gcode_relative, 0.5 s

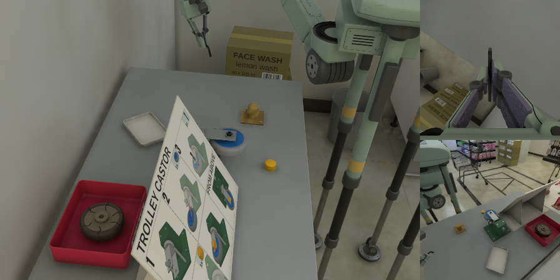R 616 -88 966, -27 7 -96, 81 56 -19, 5. Base. Camera 404 1234 1653, 10 -77 -63, -99 -16 3

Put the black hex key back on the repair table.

G91 G1 X-82.4 Y61.5 Z-37.5 A-14.1 B12.5 C-14.8 S0.0
